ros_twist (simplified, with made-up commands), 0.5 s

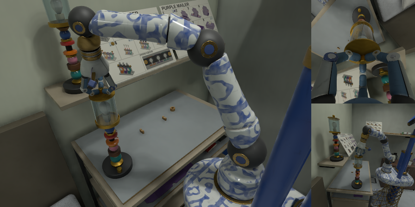R 497 242 405, 24 -12 -96, 87 47 16, 13, tips 0 -15 132, 12 6 133, -13 7 133. Base. Camera -98 485 734, 65 -54 -54, -66 -75 -5

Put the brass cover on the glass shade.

twist: {linear: {x: 0.000, y: 0.000, z: -0.018}, angular: {x: 0.00, y: 0.00, z: 0.00}}
gripper: {position: 0.000}
thumb: {thumb_x: 0.000, thumb_y: 0.000, thumb_z: 0.000}
index: {index_x: 0.000, index_y: 0.000, index_z: 0.000}
middle: {middle_x: 0.000, middle_y: 0.000, middle_z: 0.000}
cmd_vel: {linear: {x: 0.000, y: 0.000}, angular: {z: 0.000}}
